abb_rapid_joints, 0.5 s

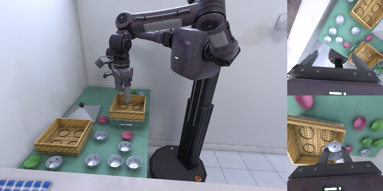R joints 100 54 -119 101 -76 13 151, 410 -278 189, -24 5 -97, -26 -97 2, 40. L joints 127 18 -127 80 -73 39 146, 560 136 396, 0 0 -100, 0 -100 0, 110. Torso joints 849. Base. Camera 764 715 715, -41 -78 -47, -89 46 3
T_ROB_R: MoveAbsJ [99.7,53.6,-118.7,101.5,-75.8,13.4,151.0], vmax, fine, tool0;
T_ROB_R: g_MoveTo 39.6;
T_ROB_L: MoveAbsJ [127.4,17.7,-126.8,80.1,-73.2,38.7,146.5], vmax, fine, tool0;
T_ROB_L: g_MoveTo 110.0;
Set_torso [849.0];
Set_base [0.0,0.0,0.0];

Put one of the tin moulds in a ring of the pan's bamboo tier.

T_ROB_R: MoveAbsJ [89.6,45.3,-118.5,94.0,-67.9,9.5,153.1], vmax, fine, tool0;
T_ROB_R: g_MoveTo 41.9;
T_ROB_L: MoveAbsJ [127.6,17.8,-126.8,80.3,-73.3,38.7,146.5], vmax, fine, tool0;
Set_base [-0.2,0.0,0.0];
